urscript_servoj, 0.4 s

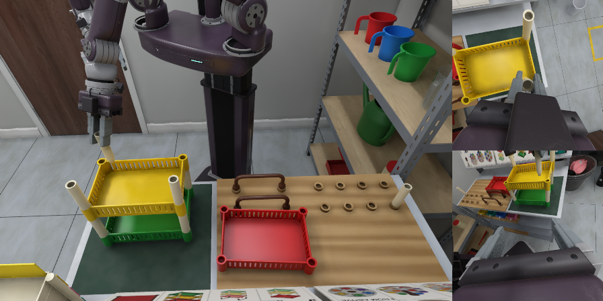R joints 53 16 39 128 69 53 3, 281 -206 325, 41 70 -59, 82 -56 -10, 94. L joints -29 44 -2 109 103 -19 -68, 525 17 306, 49 10 -86, 18 -98 -1, 23. Torso joints 891. Base. Camera 813 590 803, -59 -38 -71, -52 86 -3
servoj([0.9281, 0.2749, 0.6760, 2.2404, 1.2102, 0.9257, 0.0588]) # right
rq_move(0) # right
servoj([-0.4986, 0.7649, -0.0272, 1.9059, 1.7902, -0.3383, -1.1939]) # left
rq_move(194) # left
set_torso([0.891])
set_base([0.000, 0.000, 0.0000])

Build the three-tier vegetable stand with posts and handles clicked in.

servoj([0.9269, 0.2739, 0.6768, 2.2416, 1.2114, 0.9258, 0.0578]) # right
servoj([-0.5634, 0.8311, -0.0785, 1.8248, 1.9603, -0.3587, -1.3580]) # left
rq_move(222) # left
set_base([0.000, 0.000, 0.0002])
